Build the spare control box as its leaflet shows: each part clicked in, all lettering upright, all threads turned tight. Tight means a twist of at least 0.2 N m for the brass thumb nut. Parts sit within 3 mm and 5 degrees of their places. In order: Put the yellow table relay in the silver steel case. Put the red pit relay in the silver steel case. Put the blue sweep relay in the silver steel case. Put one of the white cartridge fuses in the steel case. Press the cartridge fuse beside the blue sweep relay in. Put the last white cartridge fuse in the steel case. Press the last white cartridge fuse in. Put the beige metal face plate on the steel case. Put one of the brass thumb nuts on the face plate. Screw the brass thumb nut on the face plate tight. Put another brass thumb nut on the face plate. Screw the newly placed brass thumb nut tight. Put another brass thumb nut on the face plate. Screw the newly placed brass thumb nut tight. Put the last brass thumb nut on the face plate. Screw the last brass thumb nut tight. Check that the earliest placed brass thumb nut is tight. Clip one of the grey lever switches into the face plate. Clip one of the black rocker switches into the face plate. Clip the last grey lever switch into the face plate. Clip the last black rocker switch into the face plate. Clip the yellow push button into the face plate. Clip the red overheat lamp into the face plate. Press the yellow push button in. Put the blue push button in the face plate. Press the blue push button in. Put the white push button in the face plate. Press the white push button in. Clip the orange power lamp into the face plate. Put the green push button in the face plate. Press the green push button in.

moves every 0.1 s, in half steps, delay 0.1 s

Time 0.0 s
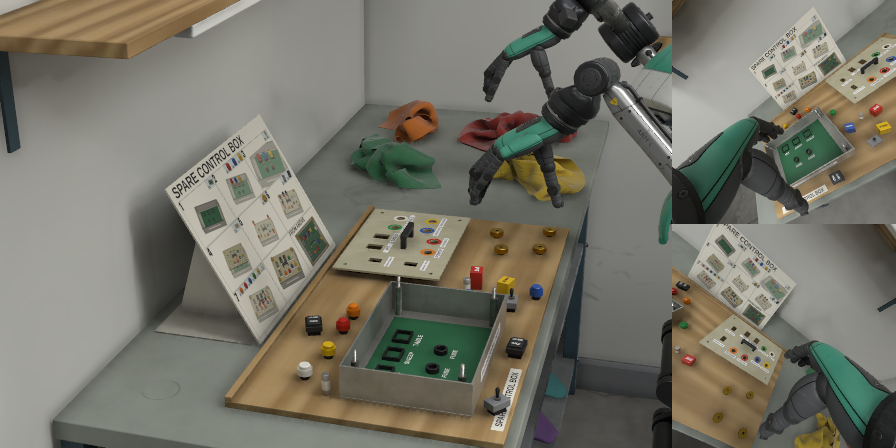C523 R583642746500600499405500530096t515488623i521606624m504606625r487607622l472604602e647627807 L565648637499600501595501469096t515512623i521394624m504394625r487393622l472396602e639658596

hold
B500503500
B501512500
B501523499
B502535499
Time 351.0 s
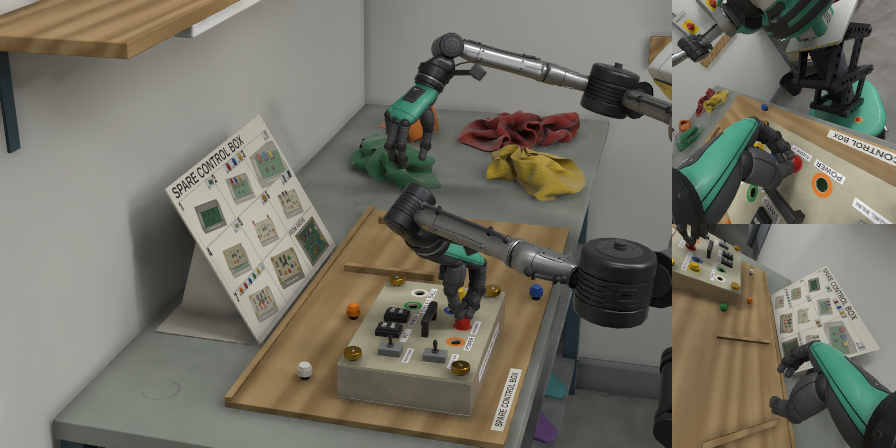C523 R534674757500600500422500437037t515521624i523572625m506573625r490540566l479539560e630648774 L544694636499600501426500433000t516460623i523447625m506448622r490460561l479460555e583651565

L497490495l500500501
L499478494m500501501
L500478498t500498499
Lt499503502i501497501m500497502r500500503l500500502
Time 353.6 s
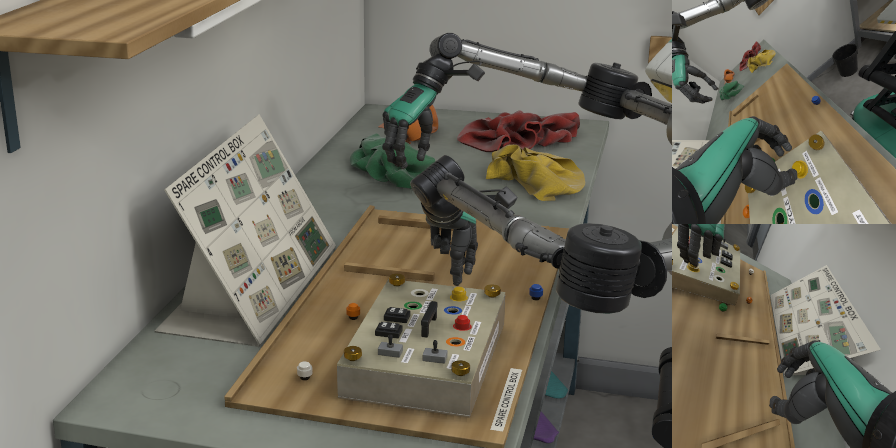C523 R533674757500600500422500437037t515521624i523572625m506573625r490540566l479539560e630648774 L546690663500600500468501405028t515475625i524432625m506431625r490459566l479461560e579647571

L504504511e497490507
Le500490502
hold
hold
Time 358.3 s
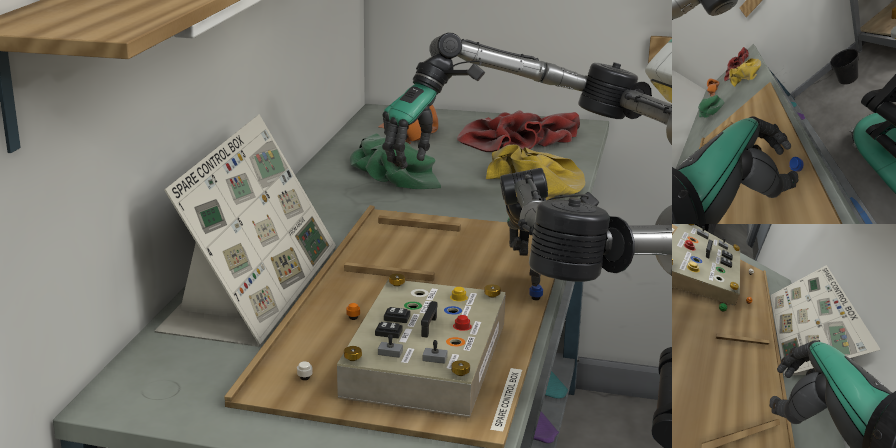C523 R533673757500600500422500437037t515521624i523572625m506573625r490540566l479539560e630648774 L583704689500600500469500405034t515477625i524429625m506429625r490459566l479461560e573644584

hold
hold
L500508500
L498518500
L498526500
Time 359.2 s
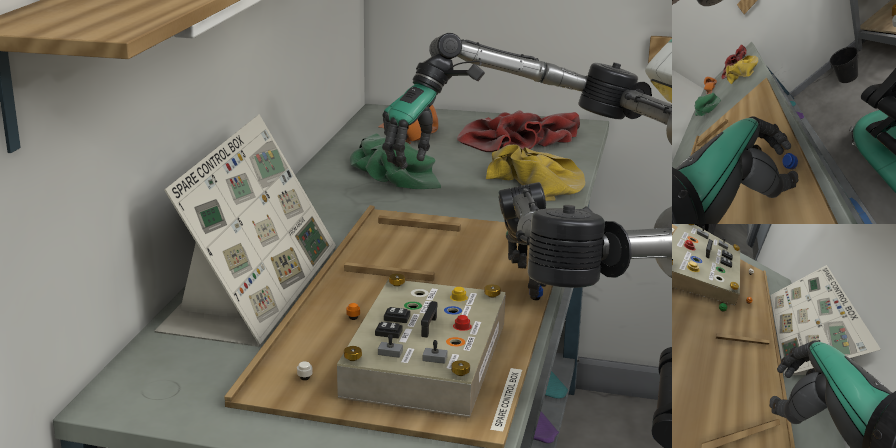C523 R533674757500600500422500437037t515521624i523572625m506573625r490540566l479539560e630648774 L582710689500600500469500405034t515477625i524429625m506429625r490459566l479461560e572647585

hold
hold
hold
Lt500494500i500505500m500505500
hold
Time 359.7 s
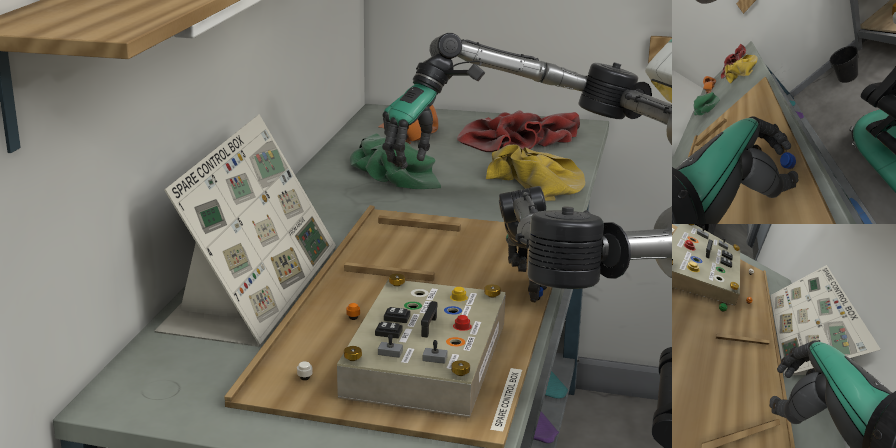C523 R533674757500600500422500437037t515521624i523572625m506573625r490540566l479539560e630648774 L582711689500600500469500405034t515477625i524429625m506429625r490459566l479461560e572647585

Lt500494500i500505500m500505500
Lt500495500i500505500m500505500
Lt500495500i500505500m500505500
Lt500498500i500505500m500505500
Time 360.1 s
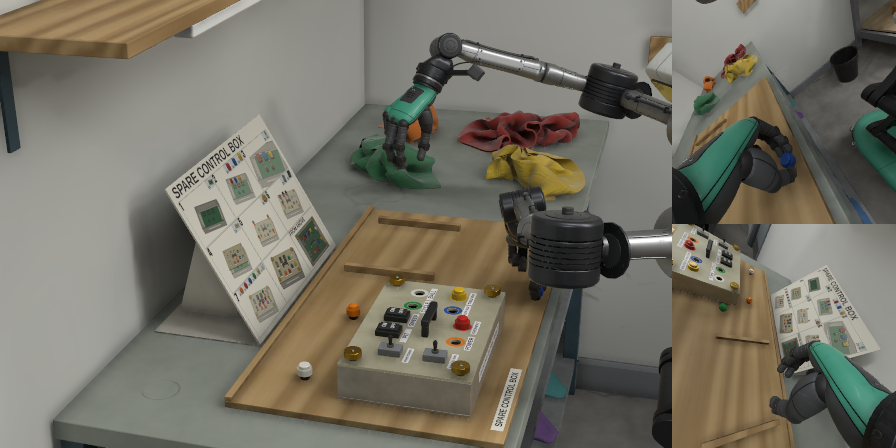C523 R533674757500600500422500437037t515521624i523572625m506573625r490540566l479539560e630648774 L582711689500600500469500405020t515470625i524436626m506436626r490459566l479461560e572647585

Lt500497499i500501499m500501499
Lt500492497i499502499m500503498r500500499l500500499
Lt501487496i499504499m500504498r500500497l500500497
Li499505499m500505498
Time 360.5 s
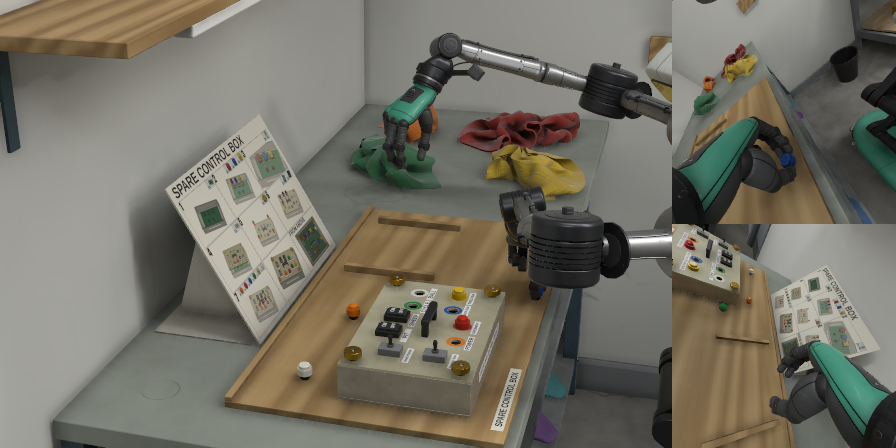C523 R533674757500600500422500437037t515521624i523572625m506573625r490540566l479539560e630648774 L582711689500600500469500405018t515469624i524437625m506436625r490459565l479461559e572647585

L500492500i499506498m499506498r500500497l501500497
L500480500r500500497
L493458493500496500500l501499498e508480488
L484436483500490500500r499500497l500500498e515472475
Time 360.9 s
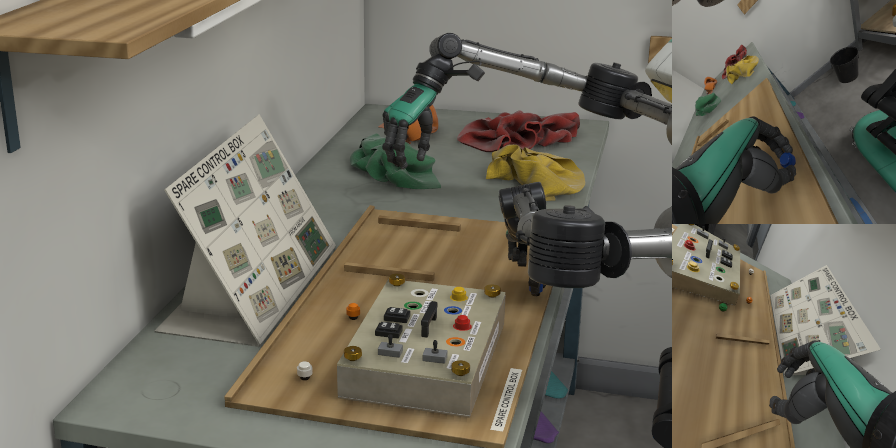C523 R533674757500600500422500437037t515521624i523572625m506573625r490540566l479539560e630648774 L582708689500600500469500405017t515469624i524437625m506437625r491460561l479461556e572647585

L469426467500480500500e526470456
L449430449500468500500r500499497l500500498
L434440434500460500500
L428454427500454500500
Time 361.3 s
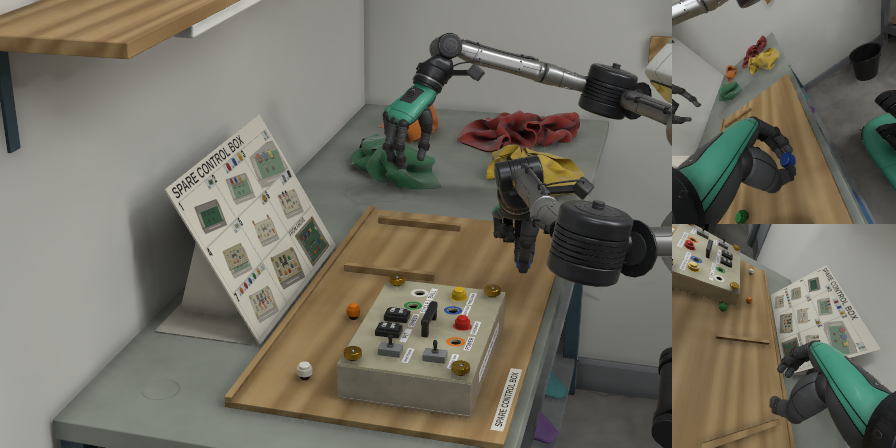C523 R533674757500600500422500437037t515521624i523572625m506573625r490540566l479539560e630648774 L573693681500600500487500401017t515469624i524437625m506437625r490459558l479460553e577641576

L426466423498452500500r499499498l500499499
L423476421498452500500e545506448
L421484422498452500500e542506455
L421494422498452500500t500489497r500498499l500499499
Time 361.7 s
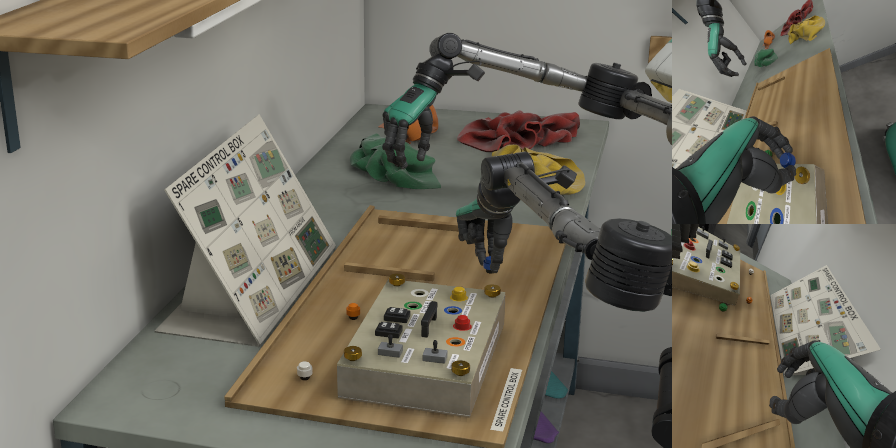C523 R533673757500600500422500437037t515521624i523572625m506573625r490540566l479539560e630648774 L557686664500600501523501403017t515469624i524437625m506437625r490458556l478459552e587642562

L431508430498456500500
L446522445498466500500
L464528464498478500500
L485528485500490500500
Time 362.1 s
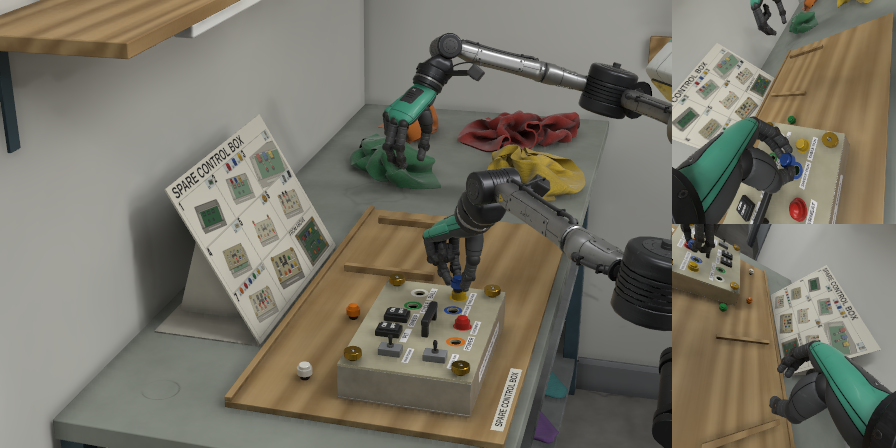C523 R533674757500600500422500437037t515521624i523572625m506573625r490540566l479539560e630648774 L543689650501600500550500414017t515469624i524437625m506437625r490457556l478458551e594646555

L497518496
L502508500498500502500
hold
hold
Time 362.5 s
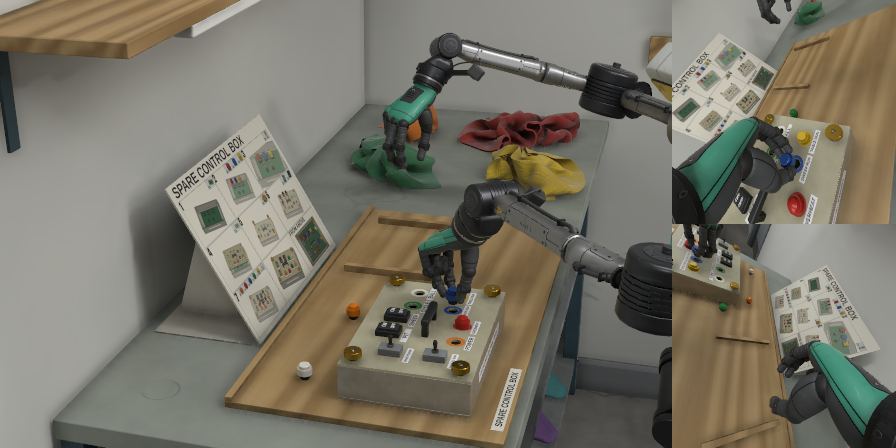C523 R533674757500600500422500437037t515521624i523572625m506573625r490540566l479539560e630648774 L542692649500600500553500415017t515469624i524437625m506437625r490457556l478458551e595647554

hold
L500502500502500502500
L502506500503500504500
L502510500
L502510500
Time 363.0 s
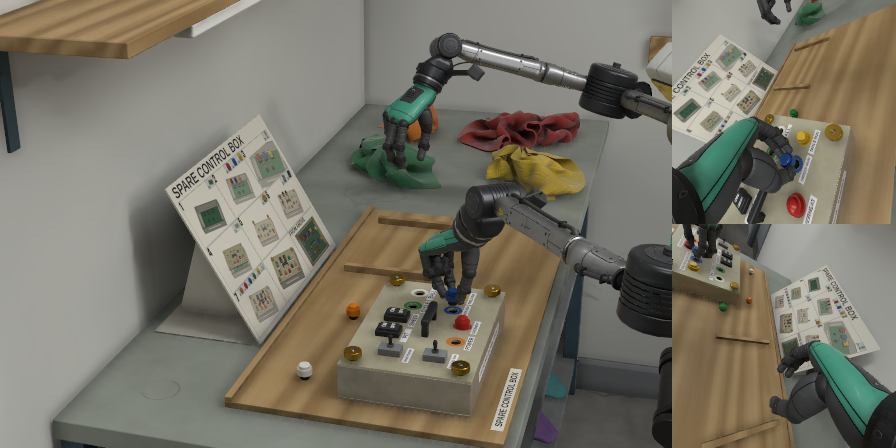C523 R533674757500600500422500437037t515521624i523572625m506573625r490540566l479539560e630648774 L542693649498600501553502415017t515469624i524437625m506437625r490457556l478458551e595648554

L500508500
L500508500
L500508500
L502508500
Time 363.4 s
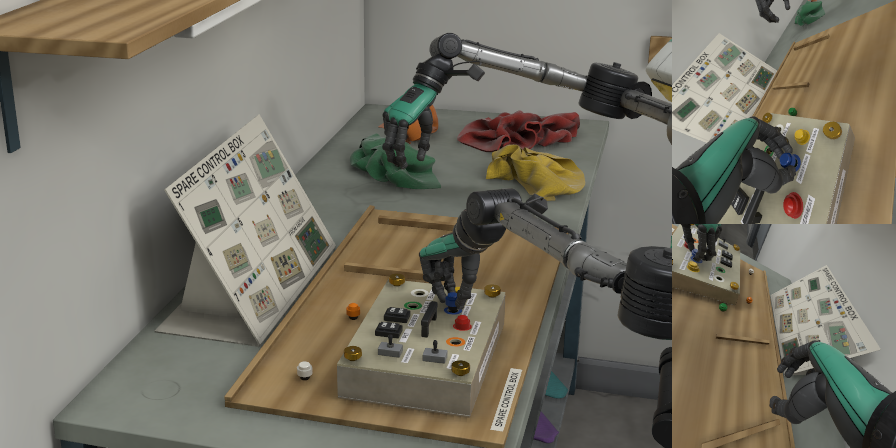C523 R533674757500600500422500437037t515521624i523572625m506573625r490540566l479539560e630648774 L542695649498600501553502415017t515469624i524437625m506437625r490457556l478458551e595648553

L502508500
L500506500
L500502500
hold
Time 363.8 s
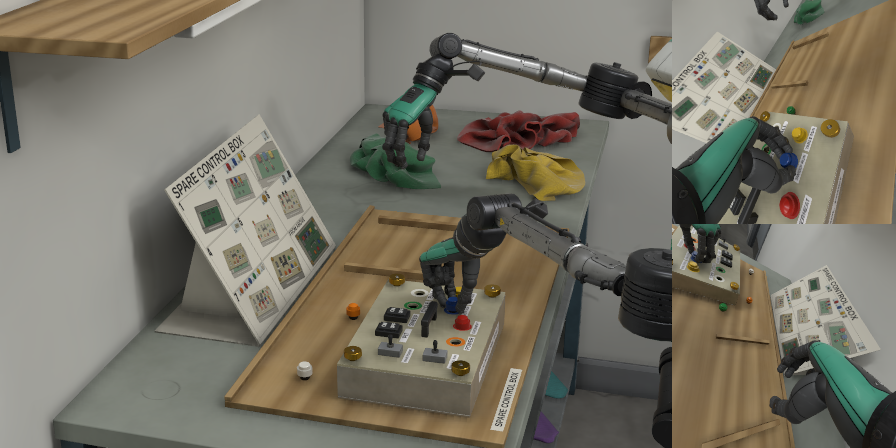C523 R533674757500600500422500437037t515521624i523572625m506573625r490540566l479539560e630648774 L542697649498600501553502415017t515469624i524437625m506437625r490457556l478458551e595649553

hold
Lt500495499i500503500m500503499
Lt499500500i500501500m500501500
Lt500501500i500499500m500499500
Lt500501500i500498500m500498500
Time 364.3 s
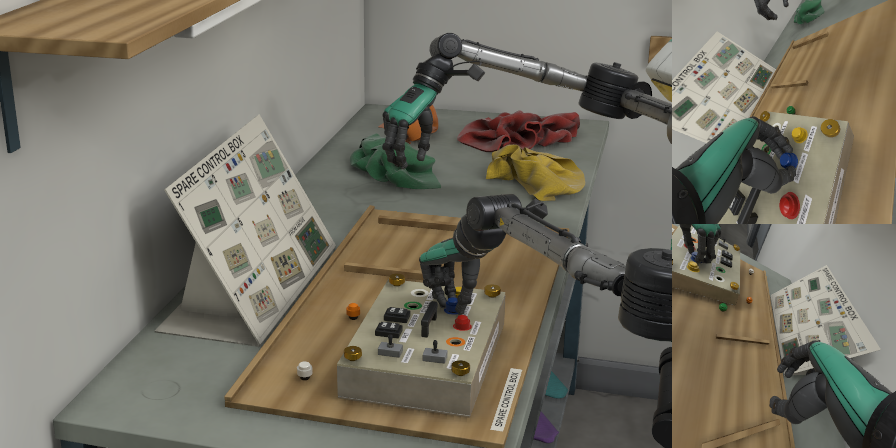C523 R533674757500600500422500437037t515521624i523572625m506573625r490540566l479539560e630648774 L542697649498600501553502415018t515470624i524437626m506437626r490457556l478458551e595649553

Lt500501500i500497500m500497500
Lt500502500i500497500m500497500
Lt500504500i500496500m500496500r500502504l500501503
Lr500501503
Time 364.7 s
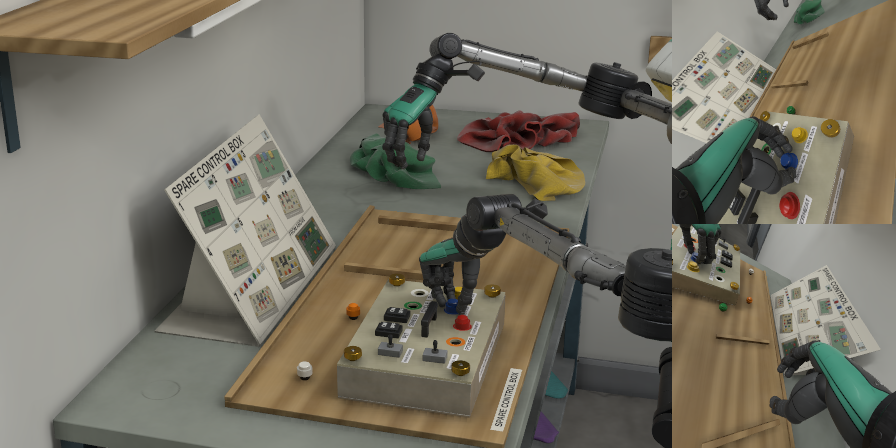C523 R533674757500600500422500437037t515521624i523572625m506573625r490540566l479539560e630648774 L542697649498600501553502415023t514472625i524434625m506434626r490457556l478458551e595649553

Lt501503500r500502507l501502506
Lr500501504
Lm501500500r500500504l500500503
Lr500500502l500500502
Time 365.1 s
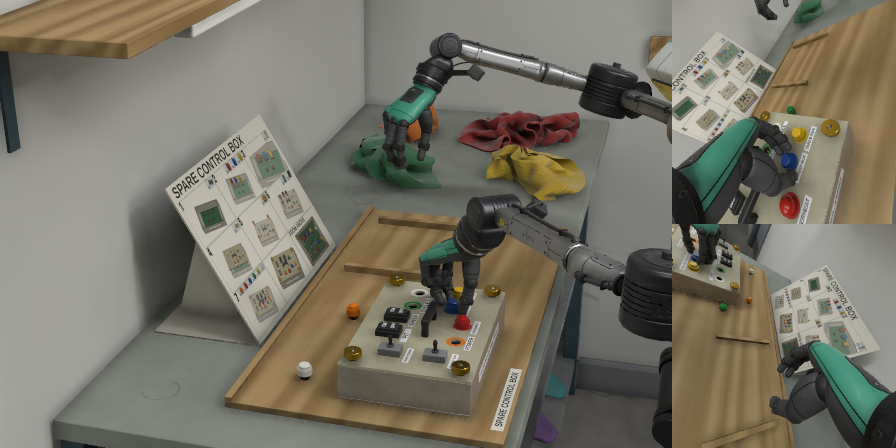C523 R533674757500600500422500437037t515521624i523572625m506573625r490540566l479539560e630648774 L542697649498600501553502415030t515475625i524431626m506431626r490459562l479461557e595649553

Lr500500502
hold
L500496500r500500502l501500501
L500490500r500501501
L500484500r500501501
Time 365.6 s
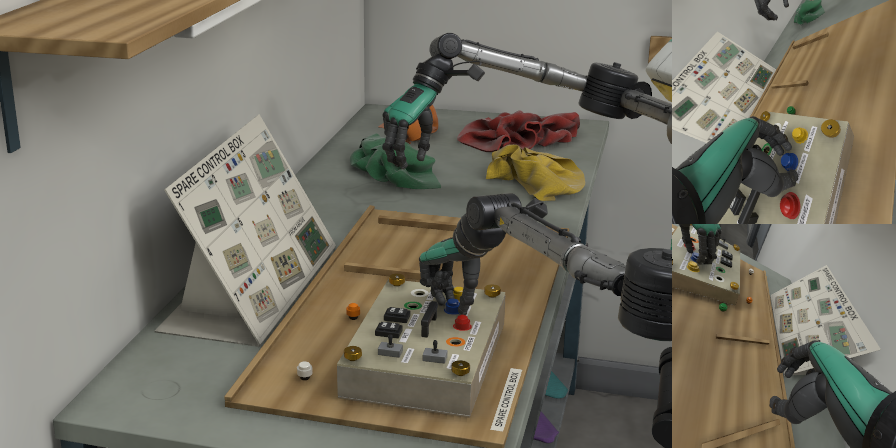C523 R533674757500600500422500437037t515521624i523572625m506573625r490540566l479539560e630648774 L542697649498600501553502415030t515476625i524431626m507431626r490459565l479461559e595649553

L500478500
L497476505
L494478511
L489484516500500498500
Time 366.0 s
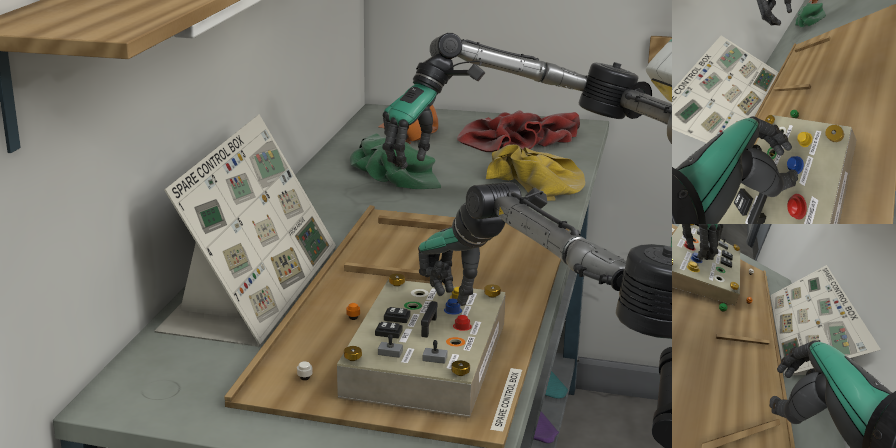C523 R533674757500600500422500437037t515521624i523572625m506573625r490540566l479539560e630648774 L542692650498600501553502415030t515476625i524431626m507431626r490460566l479461559e595648554

Re498500500 L485492519499500496500e480480520
L487498517
L492500512498500500500
hold
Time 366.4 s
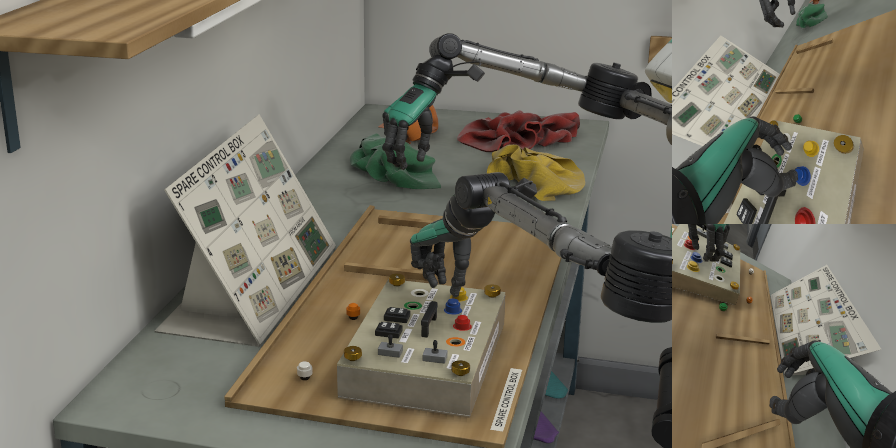C523 R533674757500600500422500437037t515521624i523572625m506573625r490540566l479539560e630648774 L539691654500600500552500415030t515476625i524431626m507431626r490460566l479461559e591644558

hold
hold
hold
L500506500
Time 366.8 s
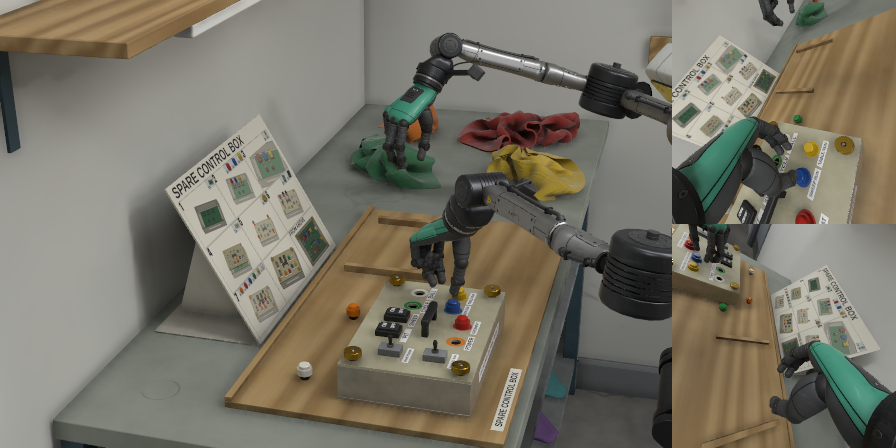C523 R533674757500600500422500437037t515521624i523572625m506573625r490540566l479539560e630648774 L539691654500600500553500415030t515476625i524431626m507431626r490460566l479461559e590644558

L500510500
L500510500
L500508500
L500510500
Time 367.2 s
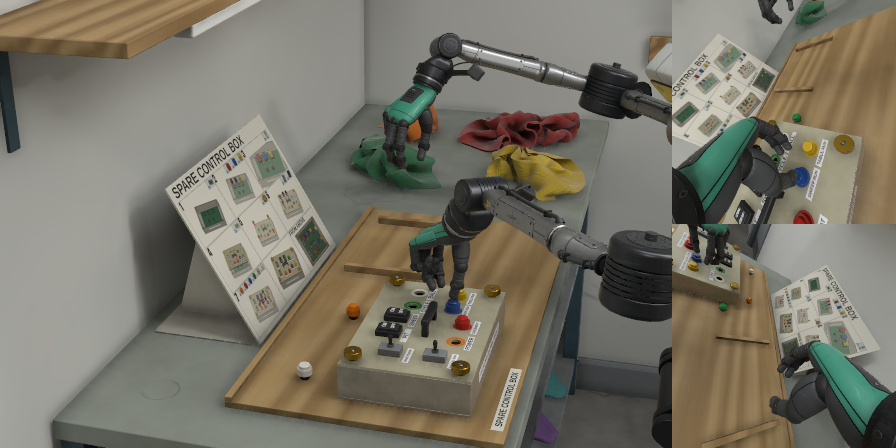C523 R533674757500600500422500437037t515521624i523572625m506573625r490540566l479539560e630648774 L539693654500600500553500415030t515476625i524431626m507431626r490460566l479461559e590645558

L500514502
L500518502
L500524500t500499500
L498526498
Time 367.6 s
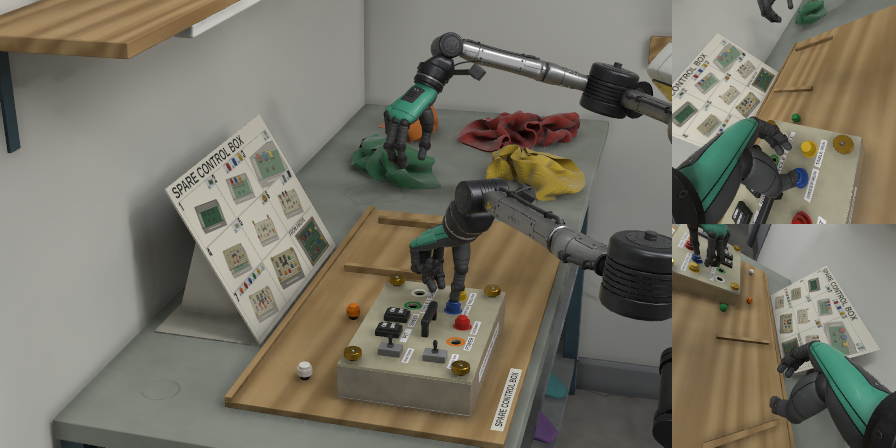C523 R534673757500600500422500437037t515521624i523572625m506573625r490540566l479539560e630648774 L539693654499600500553500415031t515477624i524431626m507431626r490460566l479461559e590645559

Lt500498500
hold
L500524500502500500500t500498500
hold
L500530498t501497501
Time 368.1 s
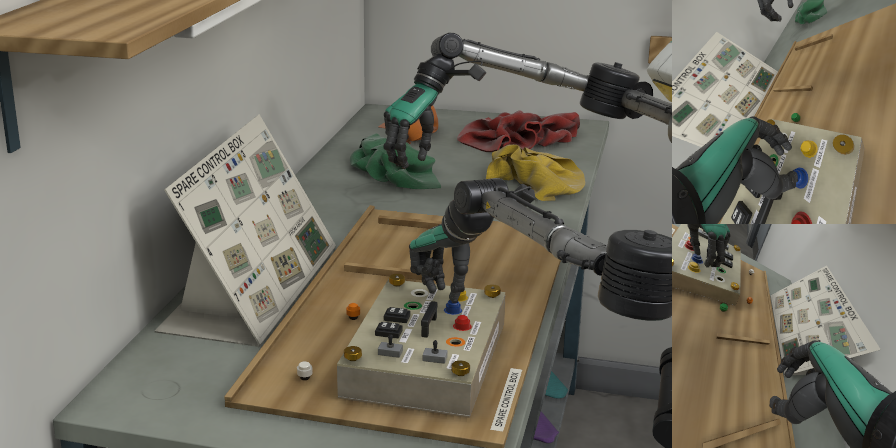C523 R534673757500600500422500437037t515521624i523572625m506573625r490540566l479539560e630648774 L539694654500600499553500415032t514477624i524431626m507431626r490460566l479461559e590645559

L500536498
L500538498t501496501
L498536498
L498524498t502496500
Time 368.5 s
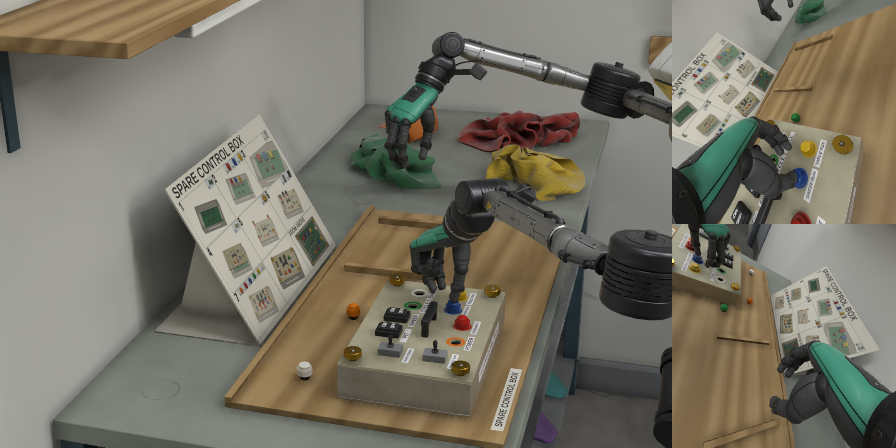C523 R534673757500600500422500437037t515521624i523572625m506573625r490540566l479539560e630648774 L539693654500600499553500415031t514477624i524431626m507431626r490460566l479461559e589645559

L499510496
L499492496t502496500
L500476498t502497500
L500476500t501500500
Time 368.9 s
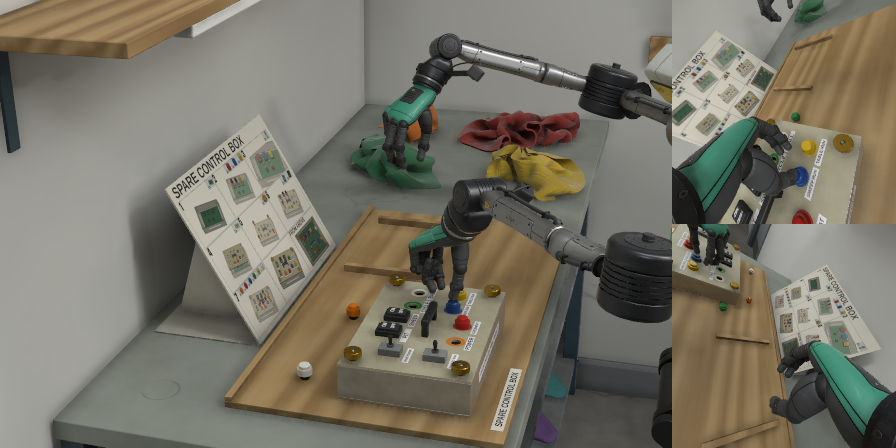C523 R533674757500600500422500437037t515521624i523572625m506573625r490540566l479539560e630648774 L539692654501600499553499415028t516473625i524431626m507431626r490460566l479461559e590645559

L502488500t499502500
Lt499503500
Lt499502500
L498498500t500502500i500498500m500499500
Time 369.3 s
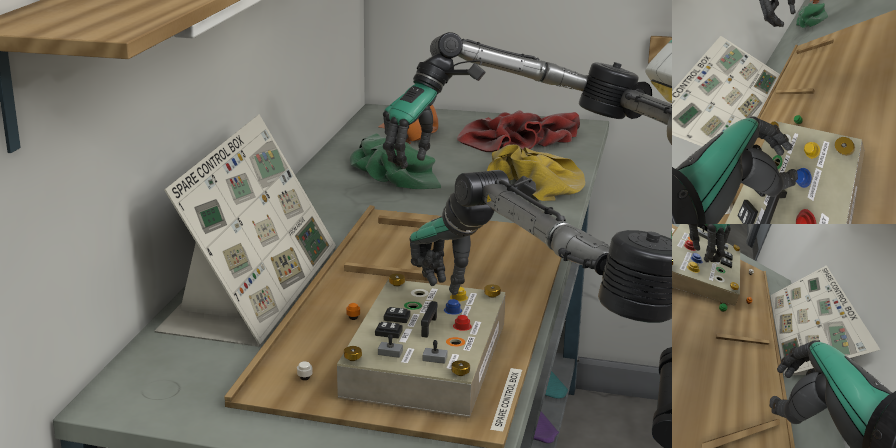C523 R533673757500600500422500437037t515521624i523572625m506573625r490540566l479539560e630648774 L539690654500600500553500415030t515475625i524431626m507431626r490460566l479461559e590645558

L498488498500498500500t500502500m500498500
L491476496500494500500
L468474484500482500500
L443478469500470500500e497488507
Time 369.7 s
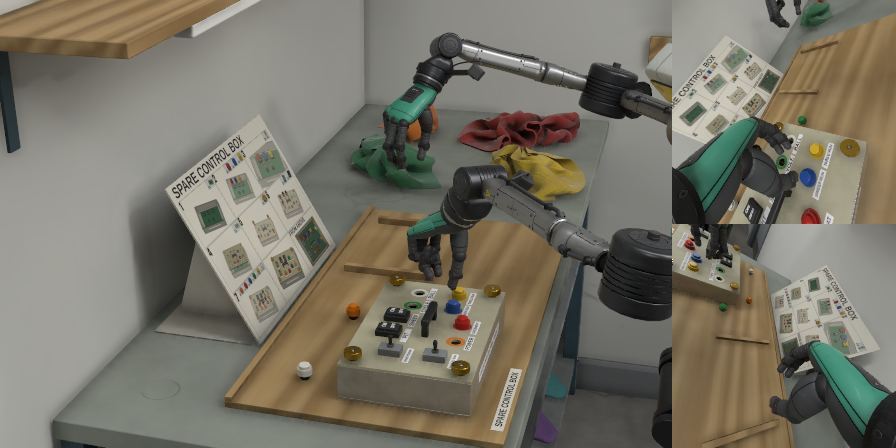C523 R533673757500600500422500437037t515521624i523572625m506573625r490540566l479539560e630648774 L537687653500600500556500417033t515477625i524429626m507429626r490460566l479461559e590644558

L420492455498458500500e495488507
L406504449498450500500e487492515
L400516446500446500500e483496518
L400522446500446500500e480498520
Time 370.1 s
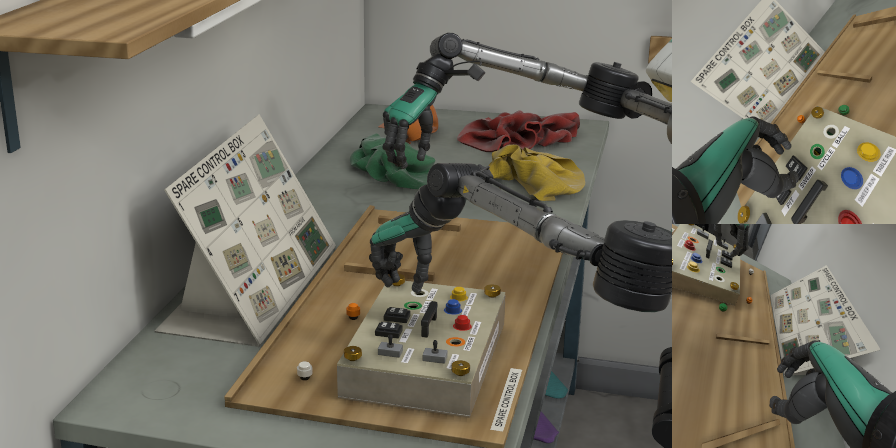C523 R533674757500600500422500437037t515521624i523572625m506573625r490540566l479539560e630648774 L519685643500600500580500440034t515477625i524429626m507429626r490460566l479461559e589642560

L400528446498446502500e475496527
L402532446498446502500e470496534
L406538447498448502500e467498541
L411544452498452502500
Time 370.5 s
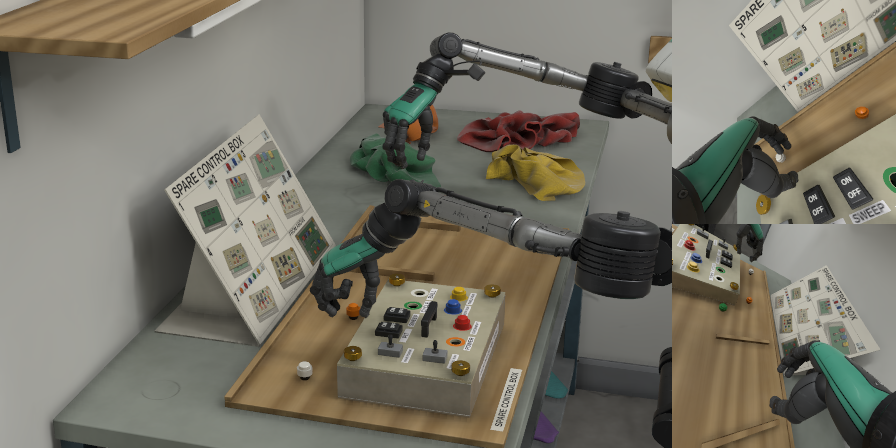C523 R533674757500600500422500437037t515521624i523572625m506573625r490540566l479539560e630648774 L498691632501600500597499476034t515477625i524429626m507429626r490460566l479461559e584641566

L427548461498460502500
L447548470498470502500
L472540483498484502500
L491530494500494500500
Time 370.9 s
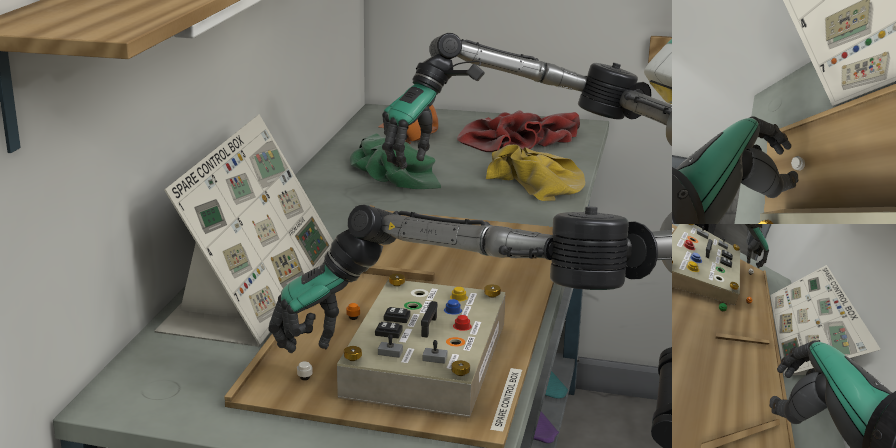C523 R533674757500600500422500437037t515521624i523572625m506573625r490540566l479539560e630648774 L483701624500600500600500502034t515477625i524429626m507429626r490460566l479461559e577643575

L498516500
hold
hold
hold
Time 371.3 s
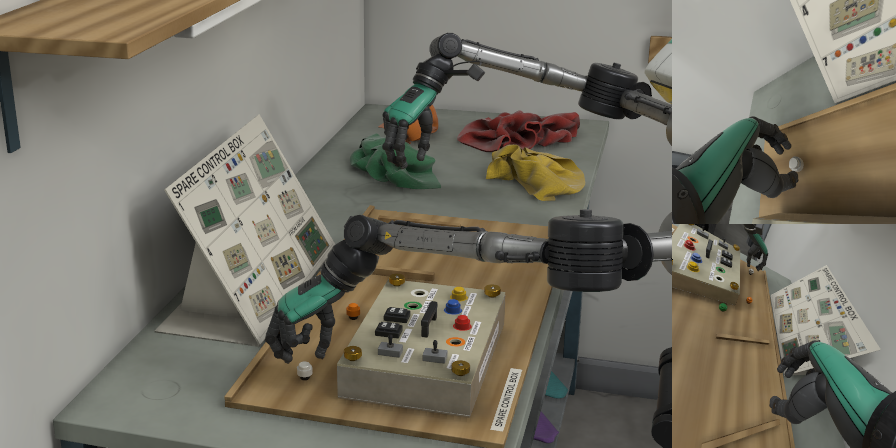C523 R533674757500600500422500437037t515521624i523572625m506573625r490540566l479539560e630648774 L482704624500600500600500503034t515477625i524429626m507429626r490460566l479461559e576645576

L502508500
L504518499
L504524499
L502524500
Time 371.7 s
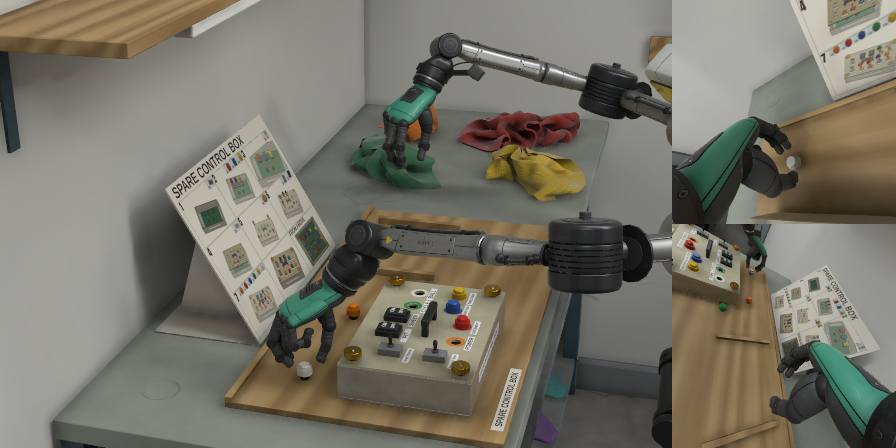C523 R533674757500600500422500437037t515521624i523572625m506573625r490540566l479539560e630648774 L483707624500600500600500503034t515477625i524429626m507429626r490460566l479461559e576645576

L500520500
L500512500
L500506500
hold
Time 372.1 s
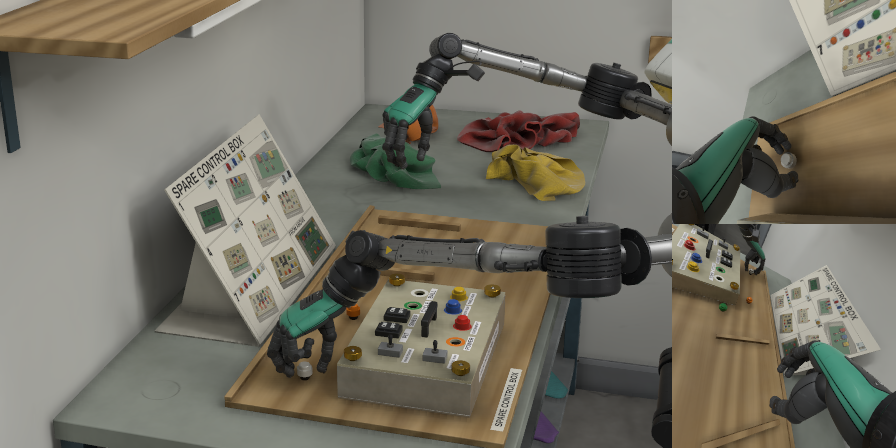C523 R533674757500600500422500437037t515521624i523572625m506573625r490540566l479539560e630648774 L483710624500600500600500503034t515477625i524429626m507429626r490460566l479461559e576647576

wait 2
Lt500494500i500506500m500506500
hold
Lt500494500i500506500m500506500
Lt500495500i500506500m500506500
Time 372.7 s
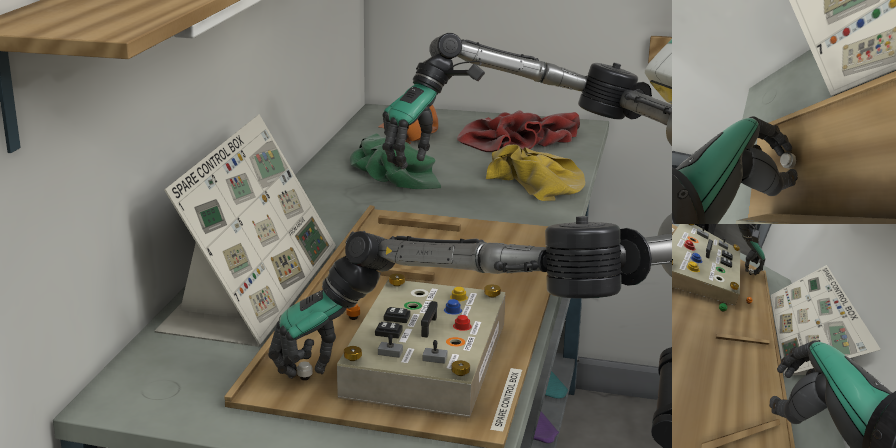C523 R533674757500600500422500437037t515521624i523572625m506573625r490540566l479539560e630648774 L483711624500600500600500503025t515473625i524434626m507433626r490460566l479461559e576647576

Lt500495500i500506500m500506500
Lt500499499i499502499m500502499
Lt500495498i499502499m499502498
Lt501490497i499504499m499504498r500500497l500500498
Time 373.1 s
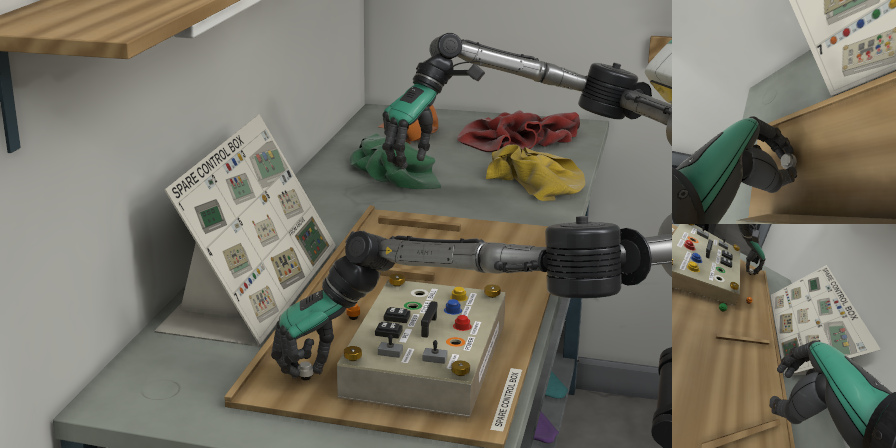C523 R533674757500600500422500437037t515521624i523572625m506573625r490540566l479539560e630648774 L483710624500600500600500503019t515471625i524438626m507437626r490460566l479461559e576647576

Lt501487496i499505498m500505498
Lt501488497i499506498m500505498r500500497l501500497
L502492500r500500497
L502478502m500506498r500500497l501500498
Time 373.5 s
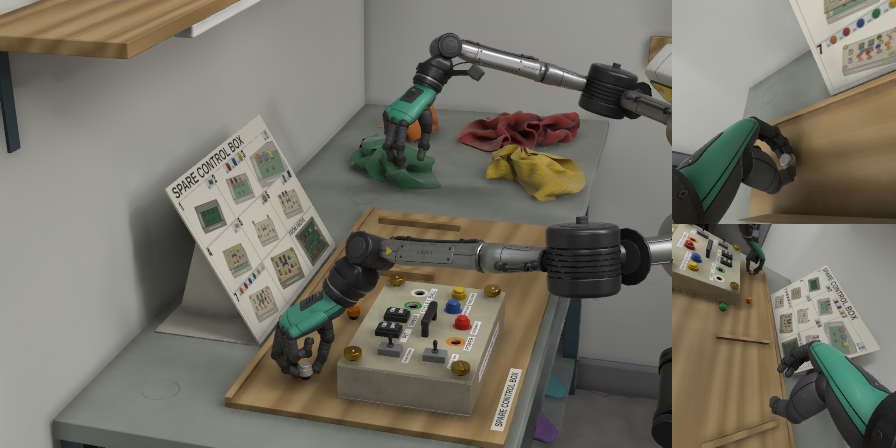C523 R533674757500600500422500437037t515521624i523572625m506573625r490540566l479539560e630648774 L483711624500600500600500503017t515469624i524438625m506437625r490460563l479461557e576647576

L508458509r500500497l500500498e507478496
L520436518500498500500
L540426537500494500500r500499497l500500498
L562436555500492500500
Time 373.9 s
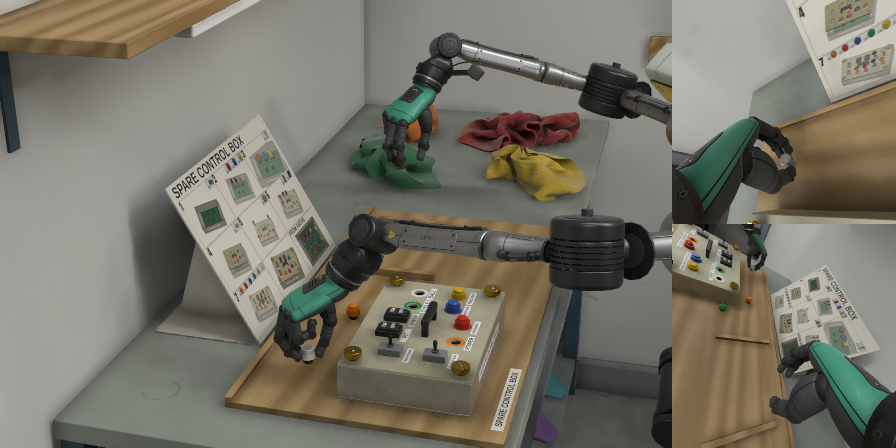C523 R533673757500600500422500437037t515521624i523572625m506573625r490540566l479539560e630648774 L485702626500600500600500504017t515470624i524438625m507438625r490460560l479461555e577643575

L574450567498492500500r500499498l500499498
L582464574498492500500e504468509
L585474577500492498500t500489497r499499499
L587482577500490498500
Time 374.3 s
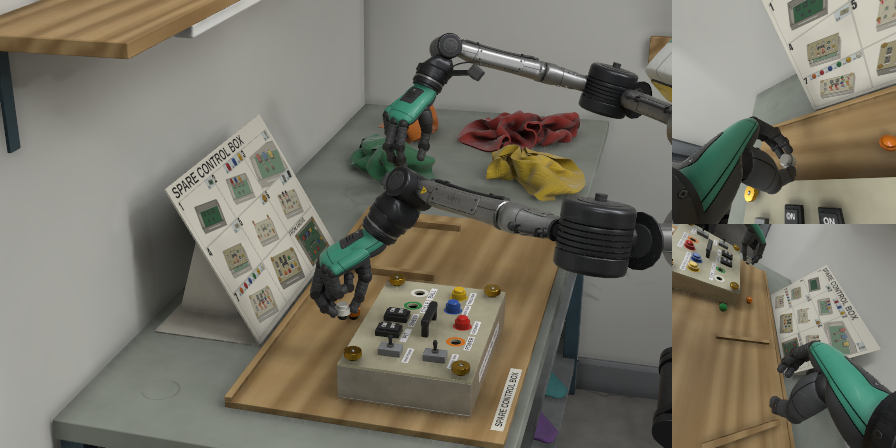C523 R533674757500600500422500437037t515521624i523572625m506573625r490540566l479539560e630648774 L500691640499600500600501510017t515470624i524438625m507438625r490459557l479460552e579637575

L587490577500490498500r500499499l500499499
L587494579500492498500e489476537
L579502572500492498500e486480544
L567512560500492498500t501489497r499499499e486488542
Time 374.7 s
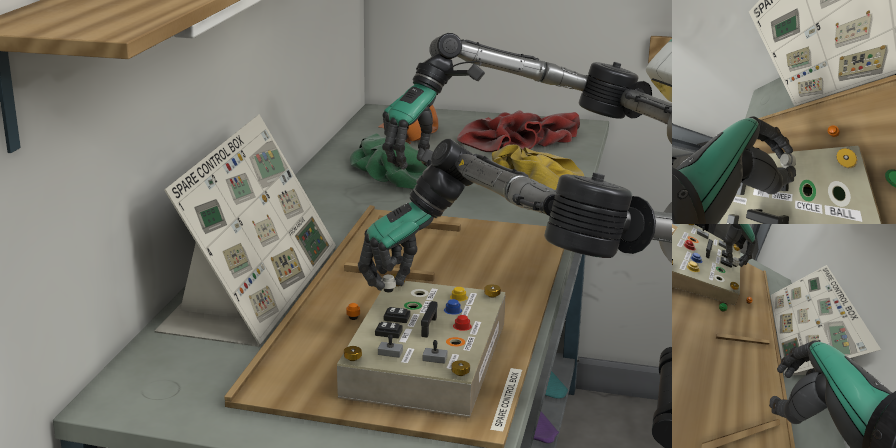C523 R533674757500600500422500437037t515521624i523572625m506573625r490540566l479539560e630648774 L519688656499600500599501517017t515470624i524438625m507438625r490458556l478459551e577632581

L549518541e489496529
L527518521e493500518
L510516508e496500511
hold
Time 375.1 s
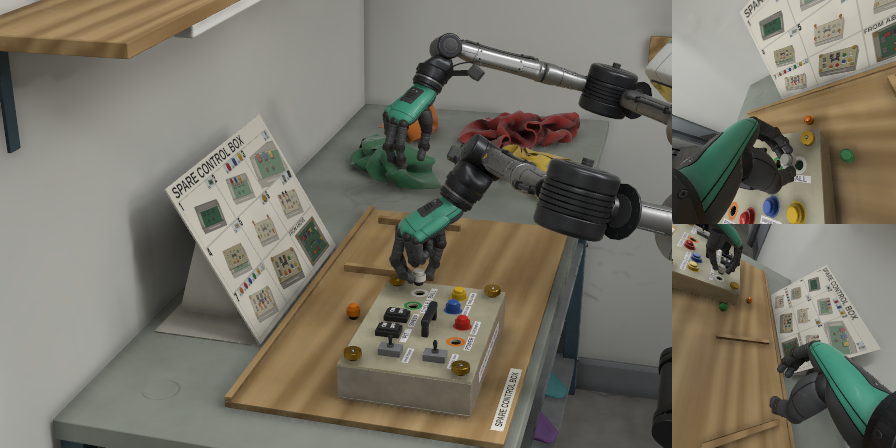C523 R533674757500600500422500437037t515521624i523572625m506573625r490540566l479539560e630648774 L530691665500600499598500520017t515470624i524438625m507438625r490457556l478458551e575631588

hold
hold
L500502500500500502500
L500506500501498504500
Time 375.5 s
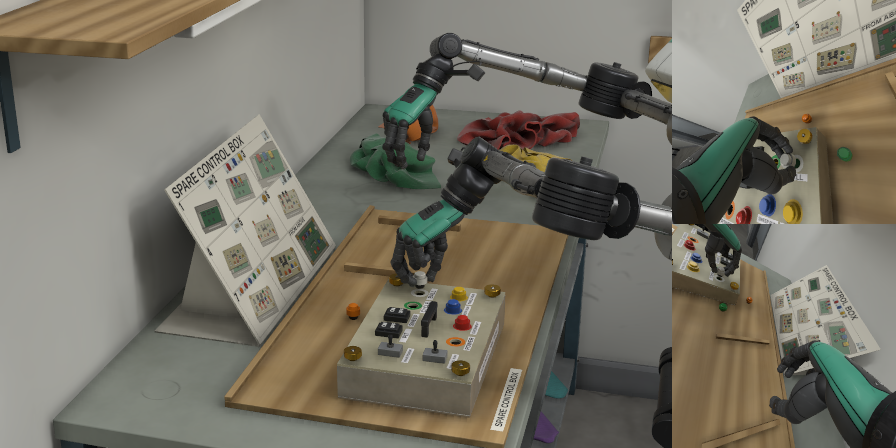C523 R533674757500600500422500437037t515521624i523572625m506573625r490540566l479539560e630648774 L530693666500600500598500520017t515470624i524438625m507438625r489457556l478458551e575631588

L502510500
L502508500500500502500
L500506500
L500506500
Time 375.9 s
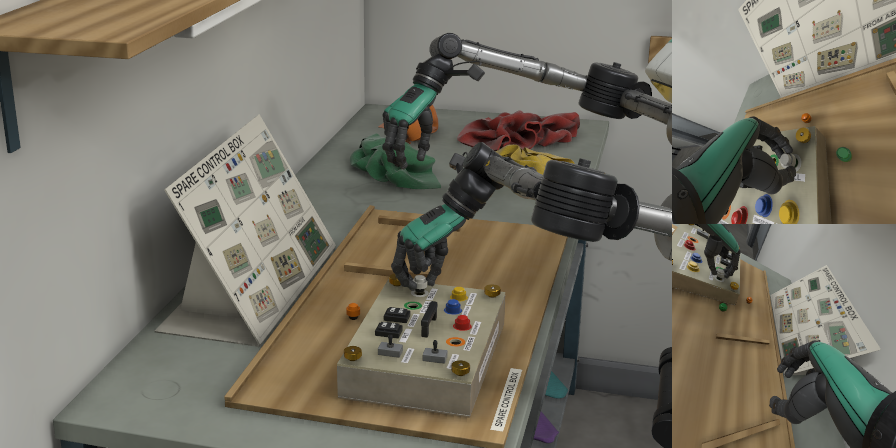C523 R533674757500600500422500437037t515521624i523572625m506573625r490540566l479539560e630648774 L530694666498600500598502521017t515470624i524438625m507438625r489457556l478458551e574631589

L500508500
L502508500
L502506500
L500504500
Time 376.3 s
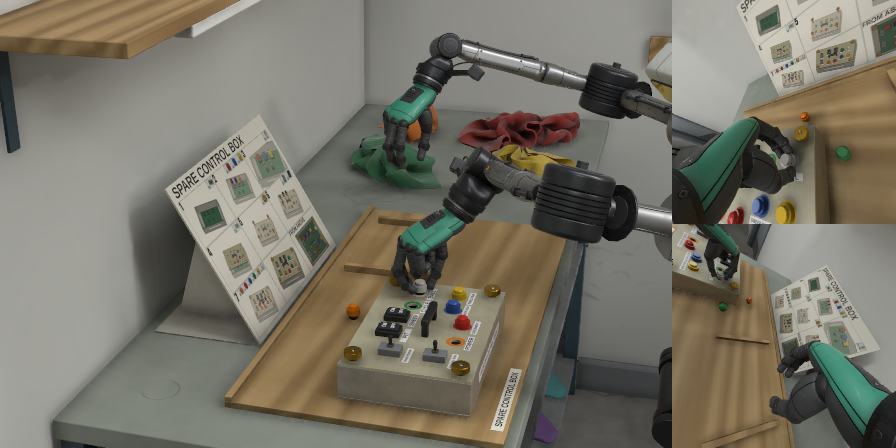C523 R533674757500600500422500437037t515521624i523572625m506573625r490540566l479539560e630648774 L530696666498600500598502521017t515470624i524438625m507438625r489457556l478458551e574632589

hold
hold
hold
Lt500494499i500503499m500503499
Lt500499500i500501500m500501500
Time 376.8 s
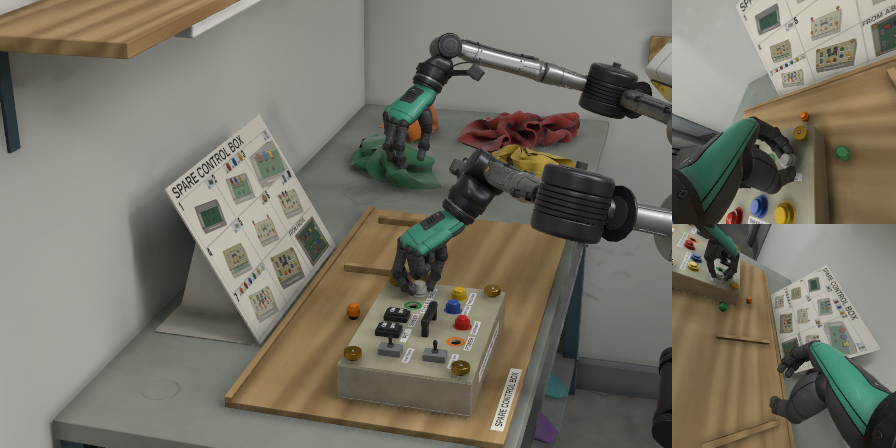C523 R533674757500600500422500437037t515521624i523572625m506573625r490540566l479539560e630648774 L530697666498600500598502521017t515470624i524438625m507437625r489457556l478458551e574633589

Lt500501500i500499500m500499500
Lt500501500i500498500m500498500
Lt500502500i500497500m500497500
Lt500502500i500497500m500497500
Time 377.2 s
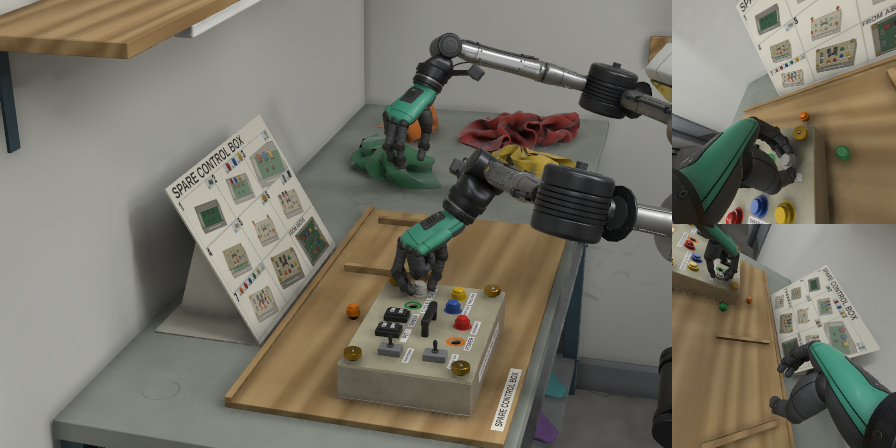C523 R533674757500600500422500437037t515521624i523572625m506573625r490540566l479539560e630648774 L530697666498600500598502521021t515472624i524436625m507436626r489457556l478458551e574633589

Lt500504500i500495500m500495500r500500503l500501502
Lt500503500r500501504l501502505
Lr500502507l500501504
hold
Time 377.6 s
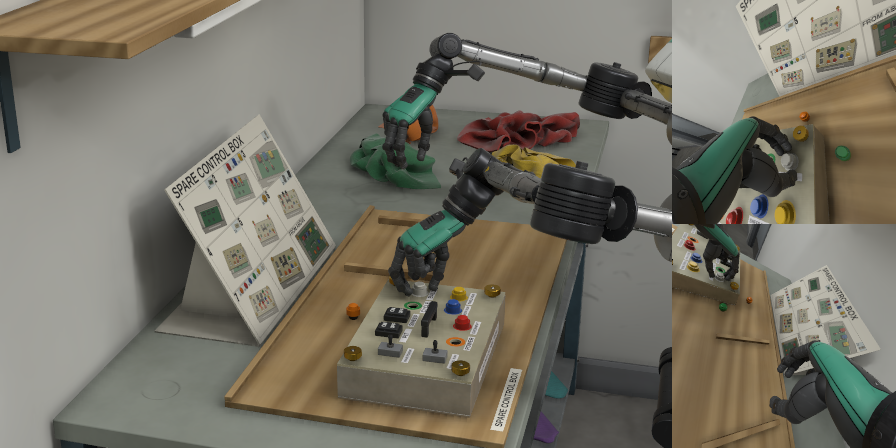C523 R533674757500600500422500437037t515521624i523572625m506573625r490540566l479539560e630648774 L530697666498600500598502521030t515475624i524431625m507431626r490458559l478460555e574633589

Lr500499503l500500502
Lr500500502
L502494500r500500502l501500502
L500490500
L500484500r500500501l501500502
